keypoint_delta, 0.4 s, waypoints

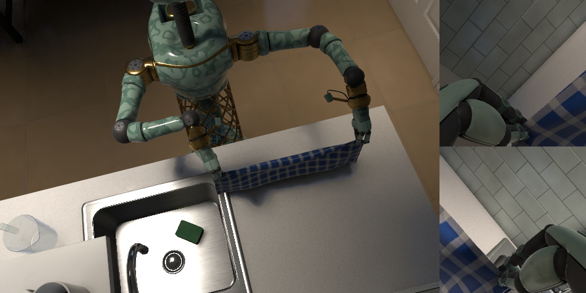R -132 1089 394, 10 97 -24, 35 -26 -90, 0, tips 13 33 105, 18 41 105, 4 41 105. L 310 1088 491, 7 96 -25, -25 26 93, 0, tips 12 -32 105, 19 -42 105, 5 -41 105. Camera 2182, -10 91 41, 99 11 0

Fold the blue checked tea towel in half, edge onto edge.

R511460452494503517497503508t505533481i497478487m500489493 L511459452496503510496504510t505465480i496524487m500509495
